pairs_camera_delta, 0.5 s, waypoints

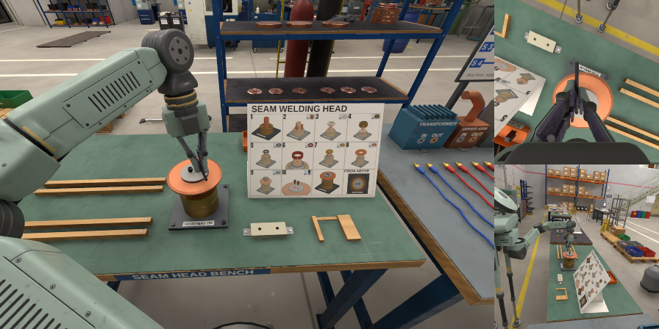R -116 -1 518, 11 83 55, -90 31 -29, 5. Base. Head -4 40. Camera 538, 0 -77 -64

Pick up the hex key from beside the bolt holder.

position x=-1 y=+3 z=+3 grip=-5 | base forward=+0 left=+0 turn_left=+0.0 | head pan=-0.2 tilt=+0.0
